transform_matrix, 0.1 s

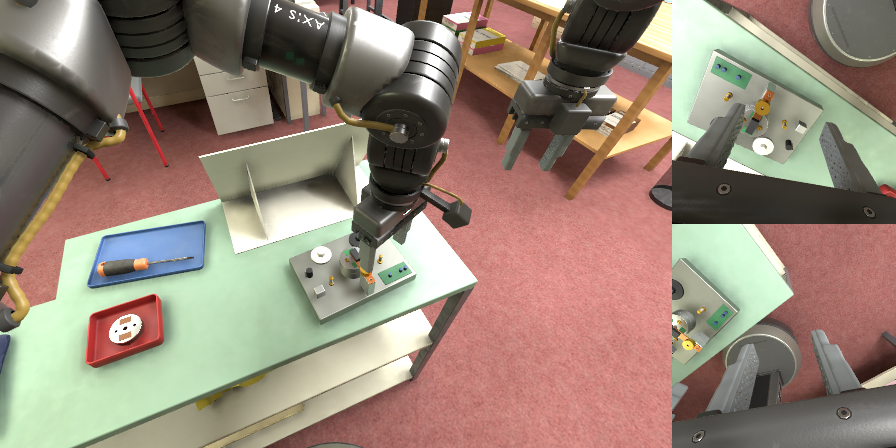R 556 -290 321, 0 0 -100, 0 -100 0, 50. L 442 -63 228, 0 0 -100, -72 70 0, 70. Base. Camera 128 2 650, 65 2 -76, 3 -100 0
right matrix: 1.000 -0.002 -0.001 0.556 -0.002 -1.000 0.001 -0.290 -0.001 -0.001 -1.000 0.321; gripper: 0.050
left matrix: -0.698 -0.716 -0.002 0.442 -0.716 0.698 0.003 -0.063 0.000 0.004 -1.000 0.228; gripper: 0.070
base: 0.000 0.000 0.000

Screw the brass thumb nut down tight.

done
